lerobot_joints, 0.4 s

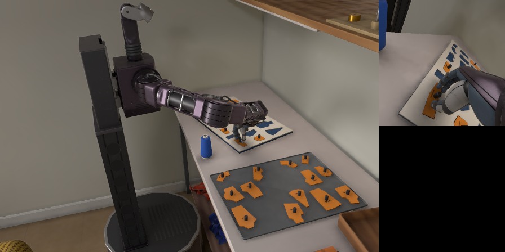R joints 88 63 -110 98 126 -57 -82, 420 -208 31, 0 1 -100, -16 99 1, 24, tips 13 21 105, 20 57 105, 5 57 105, -8 34 55, -19 34 49. Torso joints 569. Base. Camera -91 -1298 782, 22 84 -49, 95 -30 -8
{"j1.pos": 88.2, "j2.pos": 62.6, "j3.pos": -109.9, "j4.pos": 98.4, "j5.pos": 126.1, "j6.pos": -56.7, "j7.pos": -81.7, "grip.pos": 30, "thumb_x.pos": 12.9, "thumb_y.pos": 20.6, "thumb_z.pos": 104.9, "index_x.pos": 19.9, "index_y.pos": 57.3, "index_z.pos": 105.2, "middle_x.pos": 5.2, "middle_y.pos": 57.2, "middle_z.pos": 105.1, "ring_x.pos": -8.4, "ring_y.pos": 34.3, "ring_z.pos": 55.1, "little_x.pos": -18.5, "little_y.pos": 33.7, "little_z.pos": 49.1, "t1.pos": 568.9, "forward.pos": 0.0, "left.pos": 0.0, "turn_left.pos": 0.0}

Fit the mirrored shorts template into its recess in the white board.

{"j1.pos": 91.1, "j2.pos": 69.2, "j3.pos": -108.8, "j4.pos": 101.8, "j5.pos": 124.9, "j6.pos": -58.7, "j7.pos": -77.8, "grip.pos": 30, "thumb_x.pos": 13.0, "thumb_y.pos": 19.8, "thumb_z.pos": 104.5, "index_x.pos": 20.0, "index_y.pos": 57.8, "index_z.pos": 105.4, "middle_x.pos": 5.2, "middle_y.pos": 57.2, "middle_z.pos": 105.1, "ring_x.pos": -8.4, "ring_y.pos": 34.3, "ring_z.pos": 55.3, "little_x.pos": -18.3, "little_y.pos": 33.7, "little_z.pos": 48.9, "t1.pos": 568.8, "forward.pos": 0.0, "left.pos": 0.0, "turn_left.pos": 0.0}
